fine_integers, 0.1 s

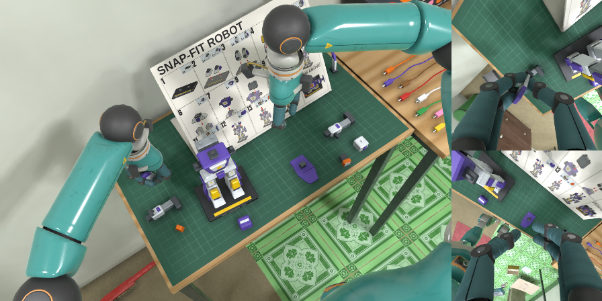R 488 -127 232, -1 0 -100, 62 -79 0, 19, tips 0 -18 146, 12 17 147, -12 17 147. L 580 171 126, 4 4 -100, -68 -73 -6, 0, tips 0 7 145, 12 -8 147, -12 -2 145. Base. Camera 142 137 898, 46 -16 -88, -52 -84 -12
48834,-12657,23167,29674,10244,-108,1850,0,-1840,14563,1151,1704,14664,-1152,1736,14679,58025,17058,12634,-28728,11270,-409,0,0,679,14500,1152,-788,14684,-1151,-239,14534,0,0,0

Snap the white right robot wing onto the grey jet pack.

48840,-12655,23157,29676,10244,-102,1848,0,-1835,14568,1152,1740,14675,-1152,1716,14696,56741,13623,17756,-28121,12777,-601,37,0,-2,14173,1151,86,14286,-1151,16,14412,6,4,0
